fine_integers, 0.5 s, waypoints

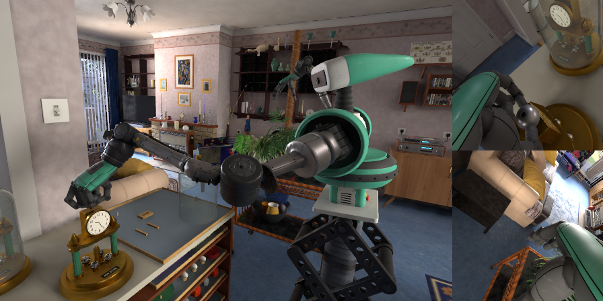R 380 -426 1322, -1 -1 -100, 100 -1 -1, 96, tips 15 -12 123, 21 106 124, 4 106 125, -13 107 122, -28 104 102. L 560 603 1019, 12 -6 -99, -24 -97 3, 16, tips 17 -25 107, 17 -67 108, 6 -45 63, -10 -42 56, -22 -41 51. Base. Camera -65 957 1332, 49 -84 -22, -86 -51 4
37986,-42633,132231,22322,22057,-181,9600,1497,-1205,12306,2111,10565,12424,396,10633,12532,-1253,10669,12163,-2814,10436,10223,55962,60296,101885,30662,-3700,1971,1565,1748,-2523,10675,1730,-6657,10773,639,-4518,6297,-995,-4214,5596,-2178,-4130,5065,0,0,0

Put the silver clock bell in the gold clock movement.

37984,-42628,132235,22324,22055,-181,9600,1492,-1200,12307,2113,10562,12425,393,10631,12533,-1256,10666,12164,-2815,10434,10224,56026,60292,100961,30664,-3701,1975,1711,1734,-2429,10672,1737,-6767,10791,625,-4444,6277,-991,-4135,5593,-2139,-4132,5052,0,3,0
